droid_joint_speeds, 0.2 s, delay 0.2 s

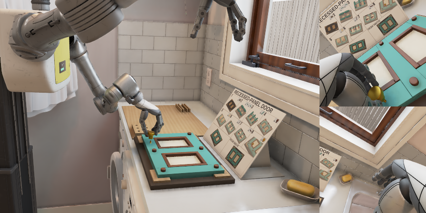R joints 79 74 -38 93 -104 96 -141, 626 -317 528, 0 0 -100, 99 -10 0, 104, tips 9 -10 133, 25 112 135, 7 113 135, -11 113 131. L joints 23 17 -61 124 -9 -110 73, 471 36 98, 0 0 -100, -99 -16 0, 24, tips 15 -32 134, 25 -72 135, 6 -72 135, -12 -67 132. Torso joints 914. Base. Camera 423 -1147 560, 7 96 -28, 100 -6 5

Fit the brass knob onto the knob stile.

[0.00, 0.00, 0.00, 0.00, 0.00, 0.00, 0.00, 0.00, 0.000, 0.000, 0.000, 0.000, 0.000, 0.000, 0.000, 0.000, 0.000, 0.000, 0.000, 0.000, -0.03, 0.01, -0.01, -0.05, -0.02, 0.08, 0.01, 0.91, 0.000, 0.000, 0.000, 0.000, 0.000, 0.000, 0.000, 0.000, 0.000, 0.000, 0.000, 0.000, 0.000, 0.000, 0.000, 0.00]
